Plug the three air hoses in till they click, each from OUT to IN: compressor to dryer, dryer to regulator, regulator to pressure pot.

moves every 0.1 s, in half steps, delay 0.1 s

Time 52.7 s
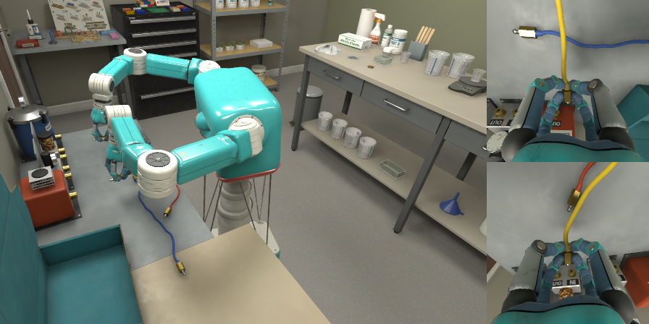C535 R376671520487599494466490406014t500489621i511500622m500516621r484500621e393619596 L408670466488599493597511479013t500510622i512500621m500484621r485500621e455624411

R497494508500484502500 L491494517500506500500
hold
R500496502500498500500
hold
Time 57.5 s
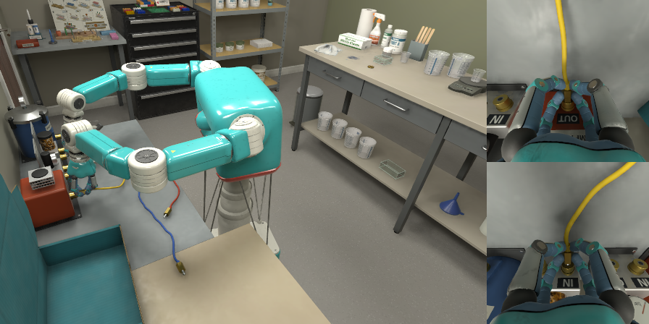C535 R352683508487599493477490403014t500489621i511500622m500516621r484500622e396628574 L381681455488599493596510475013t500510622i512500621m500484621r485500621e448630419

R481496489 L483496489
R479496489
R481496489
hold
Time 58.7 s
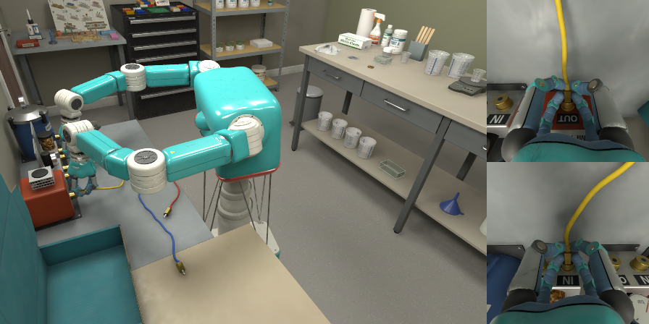C535 R350683507487599492477489403014t500489621i511500622m500516622r484500622e396628573 L381681455487599492596511475013t500510622i512500621m500484622r485500621e449630419

hold
Ri461500460r539500464 Lt500471476i463500465m500540464r538500465
Rt500520485i469500474m500469476r532500476 Lt500480484i471500477m500532476r531500477
Rt500502497i492500494m500489494r511500494 Lt500499496i493500495m500511494r510500494
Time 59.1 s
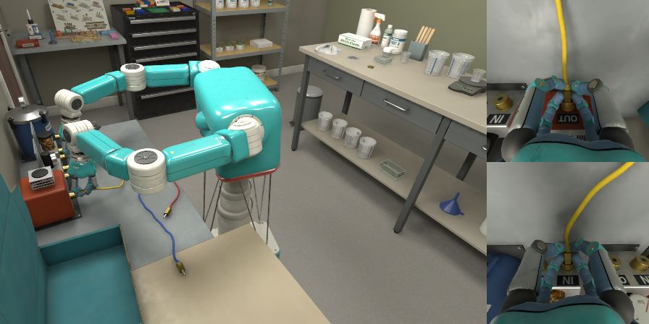C535 R350683507487599492477489403014t500489621i511500622m500516622r484500622e396628573 L381681455487599492596511475013t500510622i512500621m500484622r485500621e449630419

Rt500488502i512500501m500507501r493500501 Lt500513501i511500502m500494501r493500501
Rt500486502i515500501m500510502r491500502 Lt500515502i514500502m500491502r490500502
Rt500485502i516500501m500511501r490500501 Lt500516503i515500503m500490502r489500502
Rt500493501i510500501m500508501r493500501 L502498500t500507501i509500501m500492501
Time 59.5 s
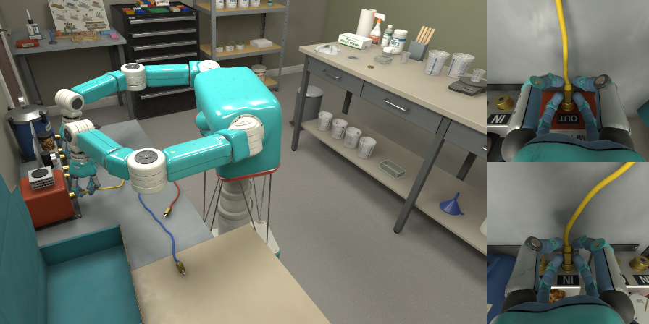C535 R350683508486599492477489403031t500478623i520500622m500522623r478500623e396628573 L382680456487599492596511475030t500522622i521500622m500478623r478500622e449630419

Rt500499500i503500500m500503500r497500500 Lt500501500i503500500m500497500r497500500
Rm500499500r501500500 Li499500500m500501500r501500500
R504494502i499500500r501500500 L504492502
R506488504 L506488504m500501500r501500500
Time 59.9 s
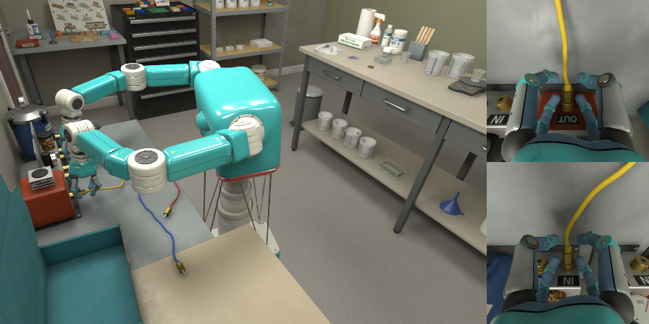C535 R351683508486599492477489403038t500474623i526500623m500526623r474500623e396628573 L382680455487599492596511475038t500525623i526500623m500474623r474500623e449630418

R508482505 L508482503
R513476507 L514476505500498500500
R517474509500504500500 L524474502500492500500
R523472510500510498500t500496500i503500500m500504500r496500500 L536474497500486500500t500504500i504500500m500496500r496500500
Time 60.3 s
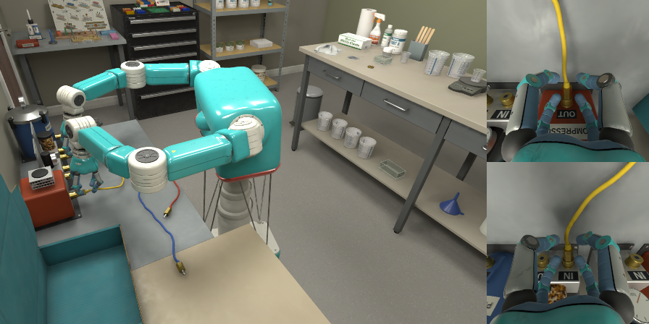C535 R352680509486599492477489403037t500474623i526500623m500525623r474500623e395626576 L384677456487599492597511476037t500525623i525500623m500475623r475500623e449628418

R529472512500514498500 L551476490500478498500
R533474514500518500500t500497500r497500500 L563476487500470498500
R535478516500522500500e496480526 L575482483500462500500
R537482515500526498500 L584488476500454500500
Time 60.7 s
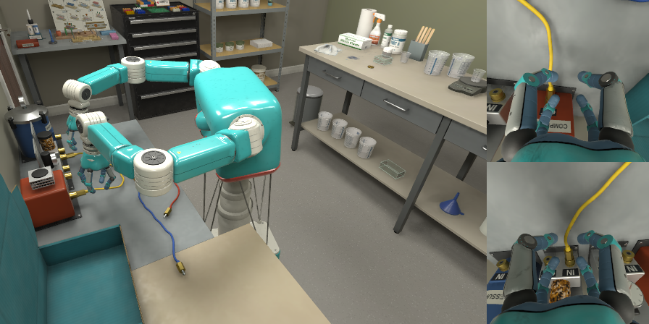C535 R358675511486599494465489407044t500471623i528500623m500528623r471500623e394623581 L395672454489599490599510495044t500529623i529500623m500471623r471500623e455625412

R539486515500530498500 L592492471500450500500
R539488513500532498500 L596492471500448500500
R535488512500530498500 L590494473502450498500
R531490512500526498500 L580494476502456498500
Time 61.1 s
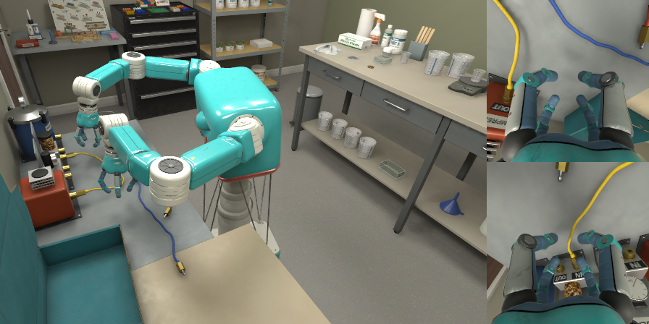C535 R366672514486599497445490417045t500471623i529500623m500529623r471500623e394620585 L416671447493599487594511532045t500529623i529500623m500471623r471500623e467624402

R527492510500520498500 L567496481500464500500
R521492507500516498500 L553494486500470500500
R514494505500512500500 L539496491500478498500
R510496503500508500500 L526498494500486498500
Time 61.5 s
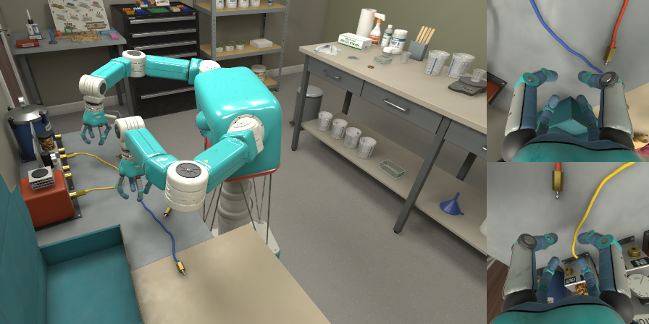C535 R372671516486599499433490426045t500471623i529500623m500529623r471500623e394619588 L430671443497599487582510556045t500529623i529500623m500471623r471500623e478621395

L514496497
hold
hold
hold
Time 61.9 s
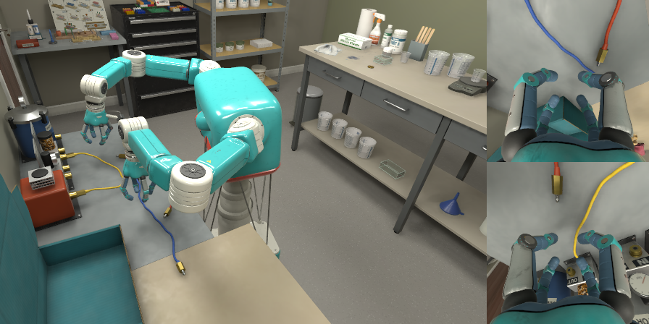C535 R372671517486599500432490428045t500471623i529500623m500529623r471500623e394619588 L431670443498599487580509559045t500529623i529500623m500471623r471500623e480621395

hold
B499500500
B490500500
B476500500
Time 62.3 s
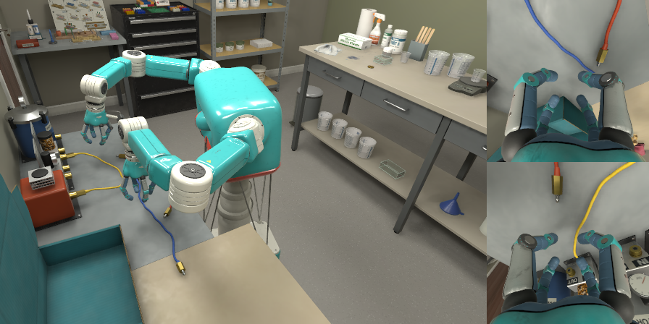C535 R372671517486599500432490428045t500471623i529500623m500529623r471500623e394619588 L432671443499599487581509558045t500529623i529500623m500471623r471500623e480621395

L508494503500500502500 B463500502
B459499504
B464499504
B477499503
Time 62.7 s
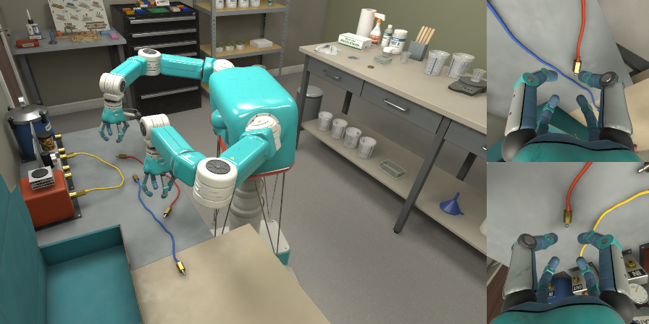C535 R388670522486599500432490428045t500471623i529500623m500529623r471500623e408619593 L447670448498599487581510558045t500529623i529500623m500471623r471500623e493621399

hold
L496500498
hold
hold
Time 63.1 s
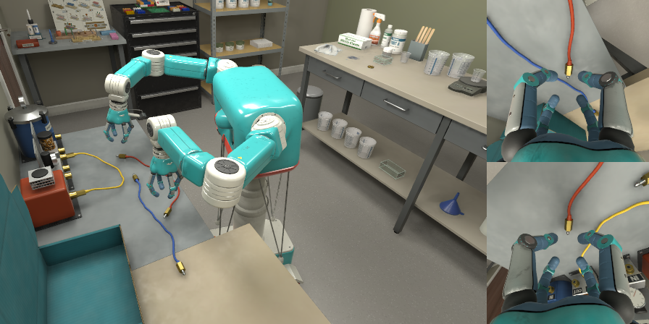C535 R390671522486599500432491427045t500471623i529500623m500529623r471500623e413619593 L450671448498599487580509559045t500529623i529500623m500471623r471500623e499621400

hold
hold
hold
hold
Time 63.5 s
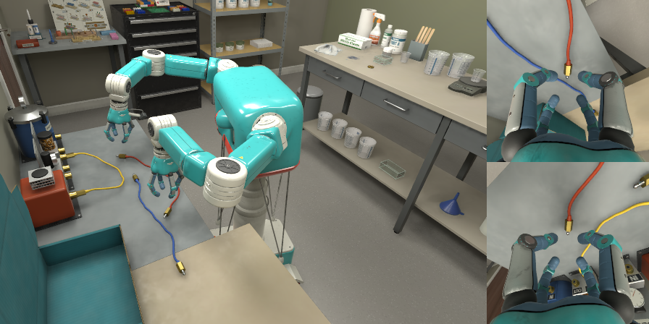C535 R391671522486599500432490427045t500471623i529500623m500529623r471500623e413619593 L450671448498599487580509559045t500529623i529500623m500471623r471500623e499621400

R504504500500502500500 L502504500500502500500 B500500500
R504516500 L502514500
R506532500500504500500 L502528500500506500500
R506542500500508500500 L502538498500508500500
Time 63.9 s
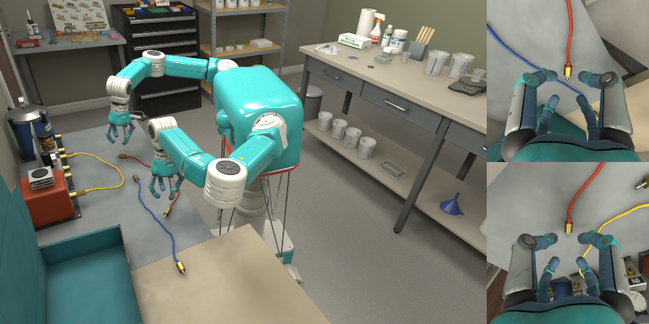C535 R392673522486599500431490428045t500471623i529500623m500529623r471500623e413620593 L451673448498599487581509558045t500529623i529500623m500471623r471500623e499622400

R508548497500510500500 L502544498500508500500
R508546497500508500500 L502542498500508500500
R506534500500506500500 L502530498
R504520500 L502518500500504500500
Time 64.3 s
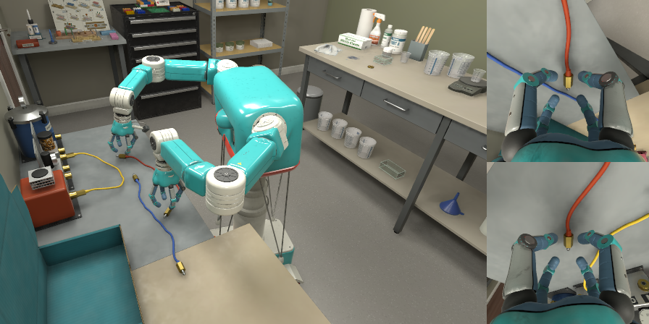C535 R393684522487599501427491433045t500471623i529500623m500529623r471500623e412625593 L451683448497599487585509553045t500529623i529500623m500471623r471500623e500627400

R504508500 L502508500
R502502500
hold
hold
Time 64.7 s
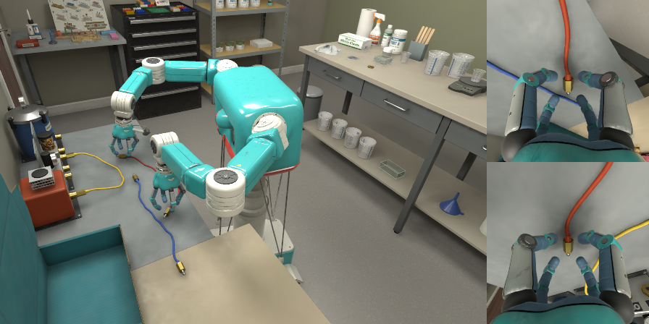C535 R393686521486599501426491433045t500471623i529500623m500529623r471500623e412627592 L451685447497599487585509551045t500529623i529500623m500471623r471500623e500628399

R502500502 L502500500498500502500
R502504502 L502504500
R502510500 L500512500
R502514500 L500516502
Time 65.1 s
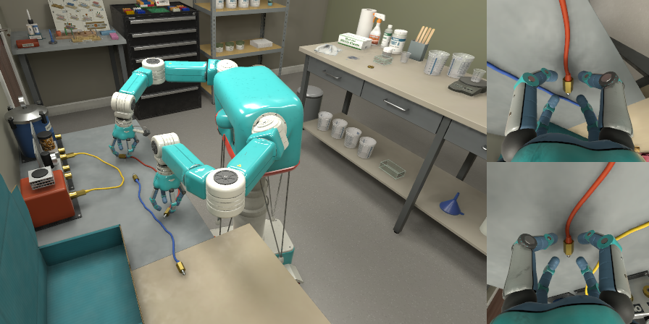C535 R393687522486599501426491433045t500471623i529500623m500529623r471500623e412628592 L451686447496599486585510551045t500529623i529500623m500471623r471500623e500629399

R502516500498500500500 L502516502
R502514500t500504500i497500500m500496500r504500500 L502514500t500496500i495500500m500504500r504500500
R500510500t500505500i496500500r505500500 L502510500m500505500r505500500
R500504500t500505500m500496500 L502504500t500495500i495500500m500505500r505500500
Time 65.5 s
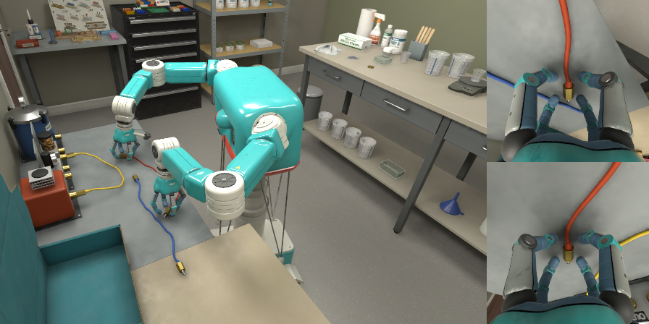C535 R393691521486599500426490433040t500474623i527500623m500527623r473500623e412630592 L450689448496599487585510551040t500527623i526500623m500473623r473500623e500631399

R502502500t500505500i496500500m500495500r505500500 L502504500t500496500i495500500m500505500r505500500
Rt500505500i496500500r505500500 Lt500496500i496500500m500505500r505500500
Rt500504500i496500500m500495500r505500500 Lt500496500i496500500m500505500r505500500
R500500500t500504500i496500500m500495500r505500500 Lt500496501i496500501m500505500r505500500
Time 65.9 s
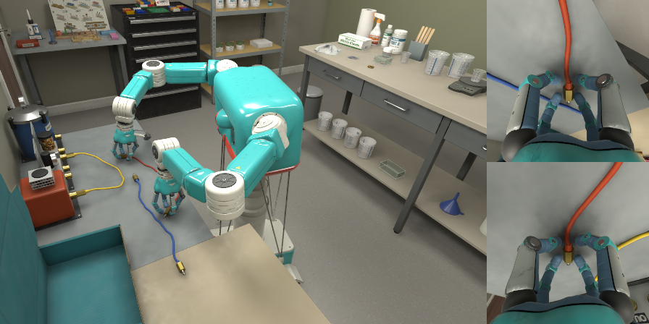C535 R393692521487599500426490433029t500480623i523500623m500522623r479500623e412631592 L450690448496599487585510551030t500522623i521500623m500478623r478500623e499631399

Rt500504500i496500500m500495500r505500500 Lt500496501i496500501m500505500r505500500
Rt500504500i496500500m500495500r505500500 Lt500496501i496500501m500506500r501500500
Rt500504501i496500501m500501500r500500499 L502500498t500495500i495500500m500501499
Rt500504500i496500500m500501499r500500499 Lt500495500i495500500m500500499
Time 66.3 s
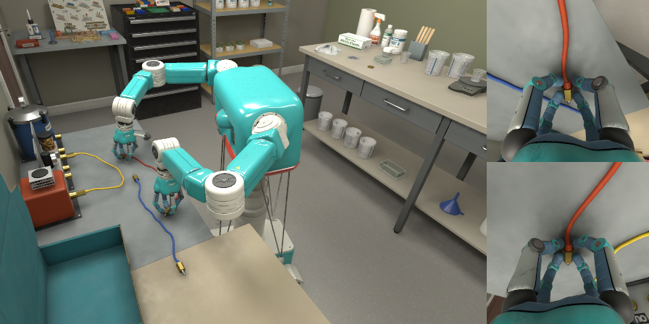C535 R393692521486599500426490433022t500484623i519500623m500519624r482500624e412631592 L450690448496599487585510551023t500517623i517500623m500481624r480500624e499631399

R502498500t500504500i495500500 Lt500495500i495500500
Rt500505500i494500500 Lt500495500i499500500
Rt500501500i499500500 Lt500489494i484500491m500519491r519500491
Rt500511493i483500490m500482492r517500491 Lt500476483i467500474m500536476r536500476
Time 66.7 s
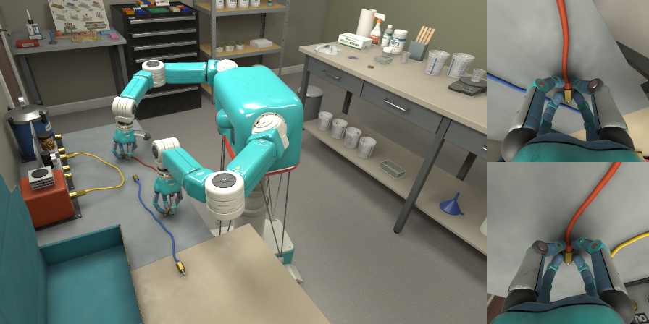C535 R393692521486599500426490433020t500488624i515500624m500521623r481500623e412631592 L451690448496599487585510551019t500513624i514500624m500480623r480500624e499631399

Rt500524482i466500473m500465477r535500476 Lt500468472i457500456m500544459r544500459
Rt500532473i458500457m500457462r542500461 Li459500458m500542460r541500461
Rt500530474i459500459r540500463 Lt500470474
R502494500t500529475i460500460 L500496500i460500459
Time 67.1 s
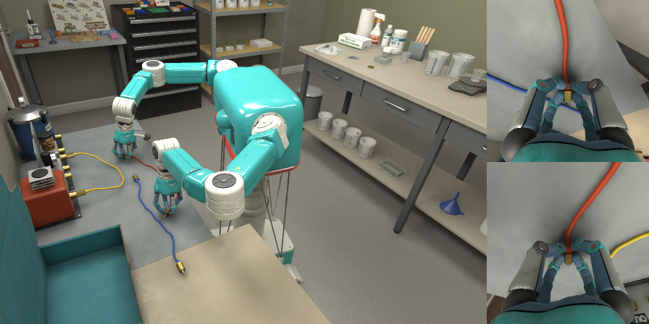C535 R393692521486599500426490433013t500491621i513500622m500517622r485500621e412631592 L451690447496599486585510551013t500511622i511500622m500484622r484500622e500631399

R502488502m500459463 L500488500
R502478502 L500478502
R502468502500498500500 L500468504500502500500
R502460506e501472508 L499462510500504500500
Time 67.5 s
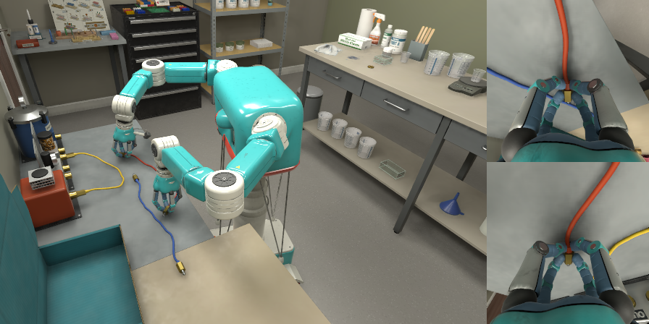C535 R393689522487599500426490433013t500491621i512500622m500517622r485500621e412630593 L450687448496599486585510551013t500511622i511500622m500484622r484500622e499630400

R505456512500494502500 L492458523500508500500
R510456521500490502500 L483458539500514500500
R512458531500488500500 L476460554500522500500
R513462537500484500500 L467464569500528500500
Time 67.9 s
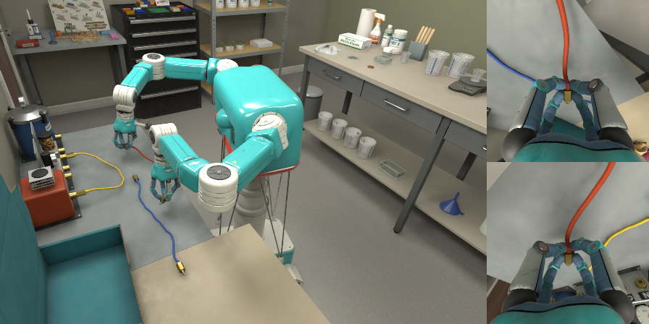C535 R395680525486599499430490429013t500491621i512500622m500517622r485500621e412624596 L447679454495599487589510544013t500511622i511500622m500484622r484500622e495627402

R515470545500480500500 L460472587500532500500
R516476551500478500500 L457478599500536500500
R516482555502476500500 L456484607500540502500
R518482555502474502500 L454486610500542502500e424492582
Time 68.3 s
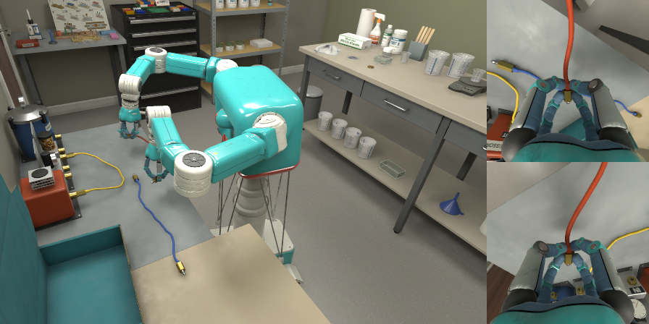C535 R397675535486599497442490419013t500491621i512500622m500517622r485500621e412621607 L438673473492599488598510520013t500511622i511500622m500484622r484500622e479626413

R518482553500474502500 L454486610500542500500
R514484551500476500500 L458486607500540500500
R511486547500478500500 L463488599500536502500
R511486539500482500500 L468490585502532502500
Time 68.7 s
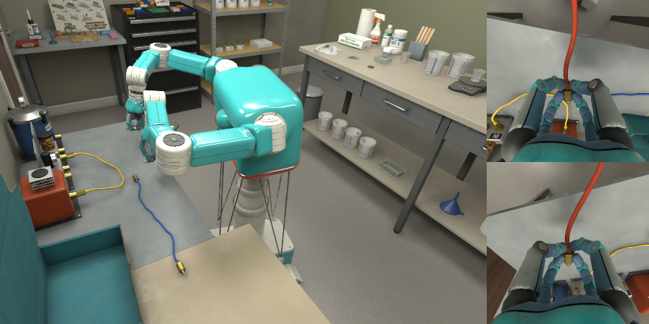C535 R401671547487599494460489409013t500491621i512500622m500517622r485500621e414619623 L428671500488599491598510485013t500511622i511500622m500484622r484500622e461624437

R510488531500486500500 L475490568502526502500
R508490522500488500500 L482492551500520502500
R505492516502492500500 L489494537500512500500
R503494510502496500500 L494494523500508500500
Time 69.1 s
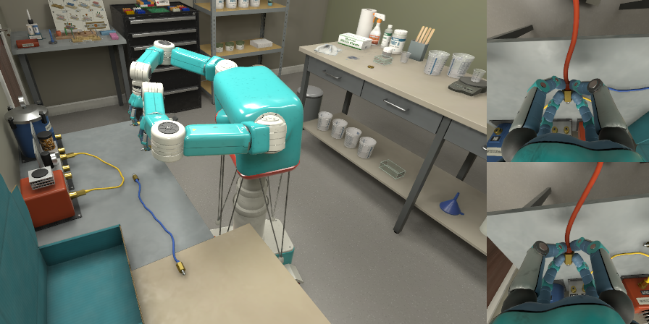C535 R402670552487599493468489406013t500491621i512500622m500517622r485500621e416618628 L423670511487599493595511471013t500511622i511500622m500484622r484500622e457624446

R502496504500498500500
hold
L502498500
hold
hold
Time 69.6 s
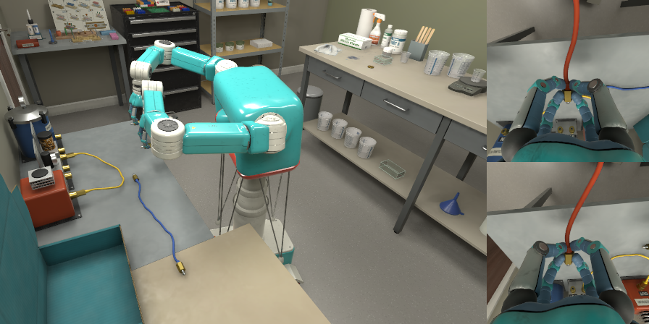C535 R402670553488599493469490405013t500491621i512500622m500517622r485500621e416618629 L423670513487599493594511469013t500511622i511500622m500484622r484500622e456623449

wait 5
B506500502
B518500505
B533500511
R494502498500500500500 B544501516
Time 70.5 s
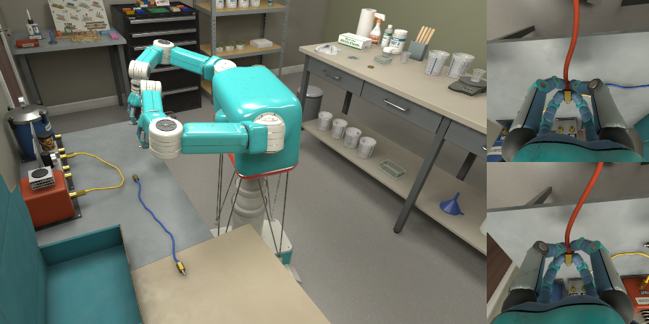C535 R399669552487599493469489405013t500491621i512500622m500517622r485500621e413618627 L420669512486599493594511469013t500511622i511500622m500484622r484500622e453623448

B551501518
B552502515
B547502511
B536503505
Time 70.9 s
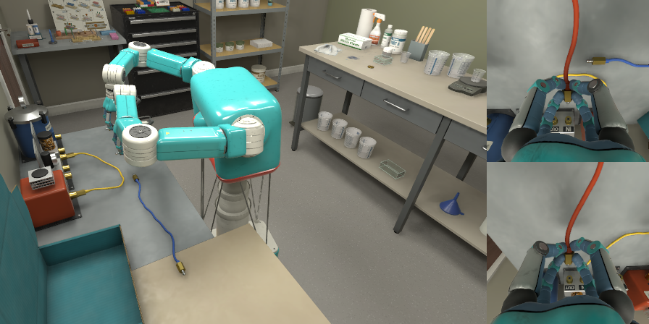C535 R378670539488599492475489404013t500491621i512500622m500517622r485500621e388618615 L401670500487599493596511475013t500511622i511500622m500484622r484500622e438623438

B522503499
hold
R506494504
hold
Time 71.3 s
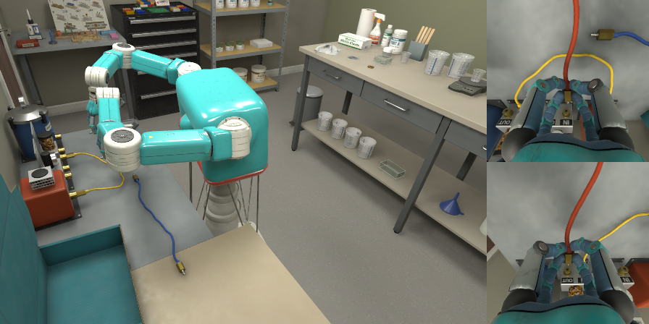C535 R368670533488599492476490403013t500491621i512500622m500517622r485500621e377618610 L392670495487599493596511476013t500511622i511500622m500484622r484500622e430623433

hold
hold
hold
hold
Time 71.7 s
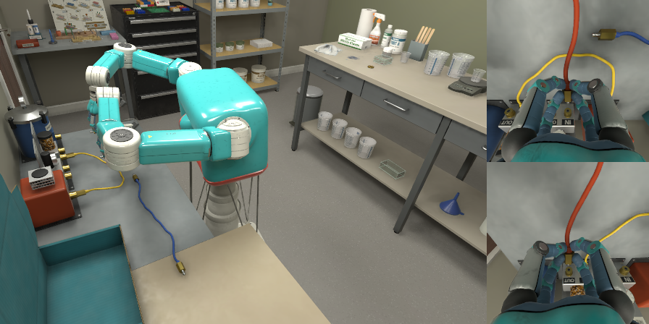C535 R368670534488599492476489404013t500491621i512500622m500517622r485500621e377618610 L391670495487599493596511476013t500511622i511500622m500484622r484500622e429623433

hold
hold
B500500500
hold
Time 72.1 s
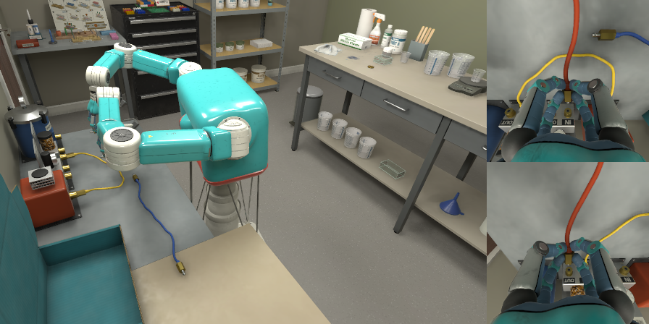C535 R368670534488599492476489404013t500491621i512500622m500517622r485500621e377618610 L391670495487599493596511475013t500511622i511500622m500484622r484500622e429623433

hold
R498500498 L498500498
R492504495 L492502495
R481512489498498502500 L481510487
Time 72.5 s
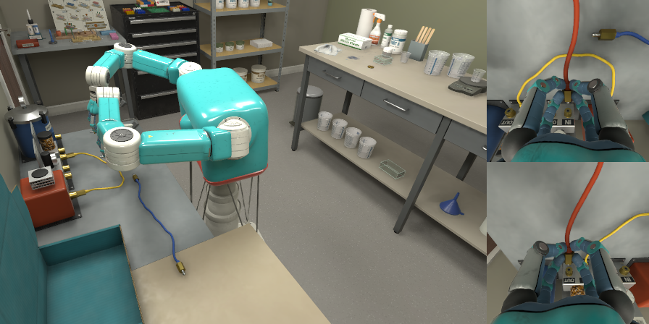C535 R368670533488599492476489404013t500491621i512500622m500517622r485500621e377619610 L391670495487599493596511475013t500511622i511500622m500484622r484500622e429624433

R473520484498498504500 L471516482
R462526479498498504500 L462520477
R456530473498498504500 L456524471
R454532471498498504500 L454526469
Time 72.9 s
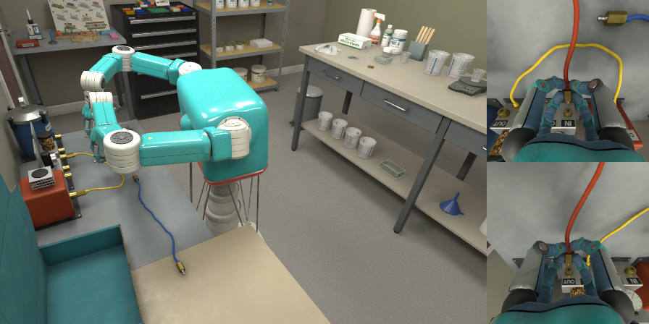C535 R360676529486599491478488403013t500491621i512500622m500517622r485500621e376623605 L384674490487599493596511476013t500511622i511500622m500484622r484500622e429626433

R456530473498498504500 L456524471500500500500
R462522477496498504500 L462516477
R470514480 L469510482
R479506485 L479506487
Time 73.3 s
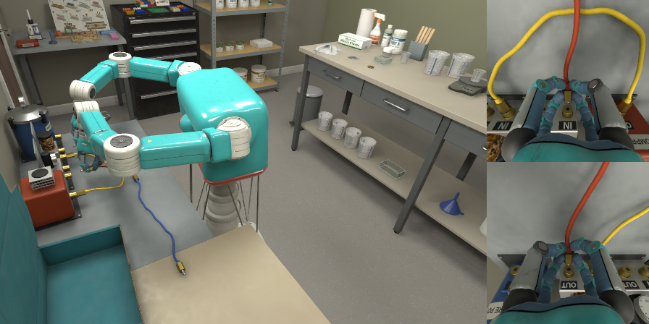C535 R352682524484598489479486403013t500491621i512500622m500517622r485500621e375626601 L375679485488599493596510476013t500511622i511500622m500484622r484500622e429628434

R487502491 L487502493
L496498496
hold
hold
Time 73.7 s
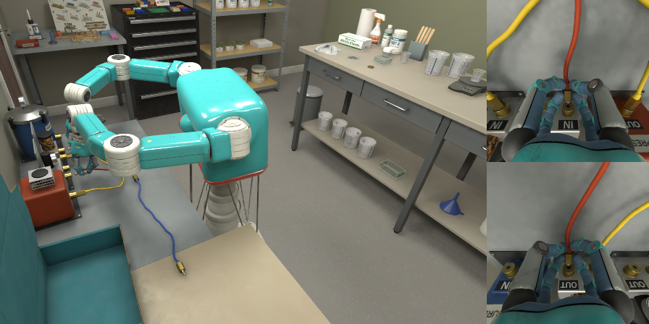C535 R349683522483598489480486403013t500491621i512500622m500517622r485500621e374628598 L371681483487599493596510475013t500511622i511500622m500484622r484500622e429629434

hold
hold
hold
hold
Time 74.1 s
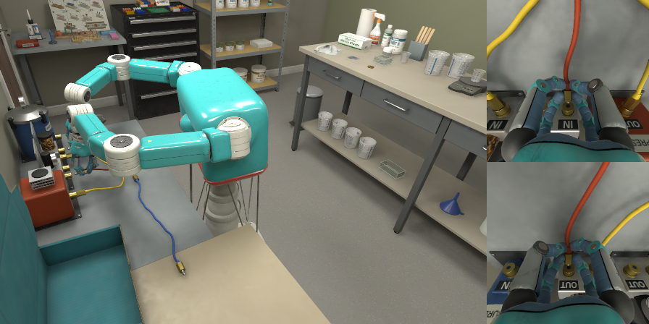C535 R349683522483598489480486403013t500491621i512500622m500517622r485500621e374628598 L371680483487599493596510475013t500511622i511500622m500484622r484500622e429629434

hold
hold
hold
hold
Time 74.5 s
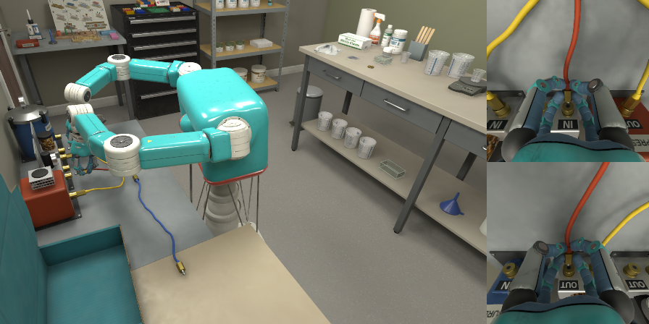C535 R349683522483598489480486403013t500491621i512500622m500517622r485500621e374628598 L371680483487599493596511475013t500511622i511500622m500484622r484500622e429629434

hold
hold
R498496498 L498496498
R496496496 L496496496
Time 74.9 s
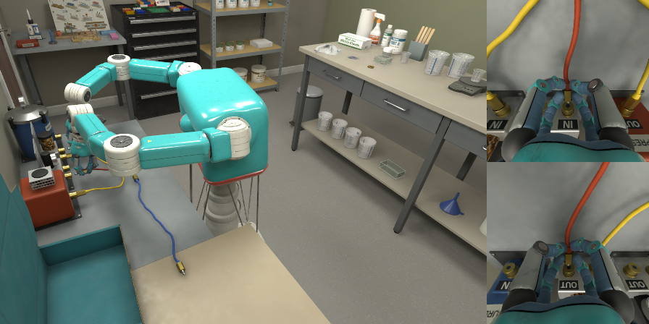C535 R349683522483598489480486403013t500491621i512500622m500517622r485500621e374628598 L371680483487599493596511475013t500511622i511500622m500484622r484500622e429629434

R494496494 L494496496500500498500
R494496494500500502500 L492496495
R492496495 L490496495
R492496495 L492498495
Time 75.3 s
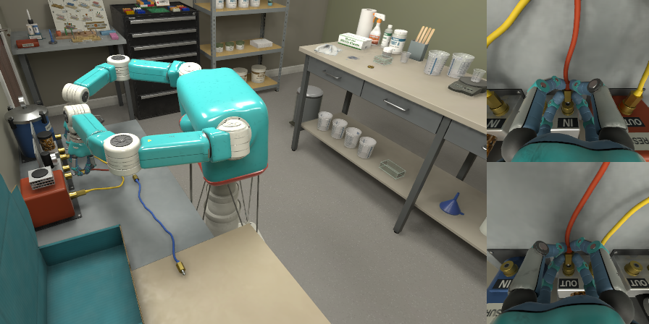C535 R347683521483598489480486403013t500491621i512500622m500517622r485500621e374628597 L369680482488599492596509476013t500511622i511500622m500484622r484500622e428629435

R492496495 L492498495
R489496493 L491496493
R487496493 L489496493
L489498493
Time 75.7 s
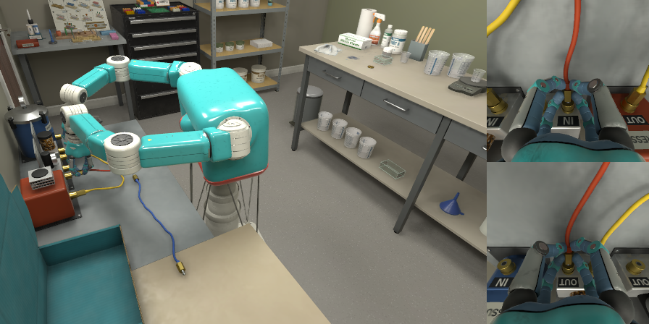C535 R346683520483598489480486403013t500491621i512500622m500517622r485500621e374628595 L368680481489599493596509475013t500511622i511500622m500484622r484500622e428629436

R494494498
hold
hold
R492496497
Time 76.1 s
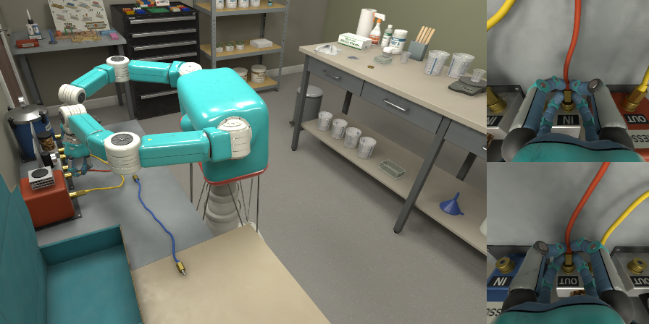C535 R345683519483598489480486403013t500491621i512500622m500517622r485500621e374628594 L367680481489599493596509475013t500511622i511500622m500484622r484500622e428629436

R487496493
R483496489 L494498494
R479496487 L491498493
R479496487 L485498489
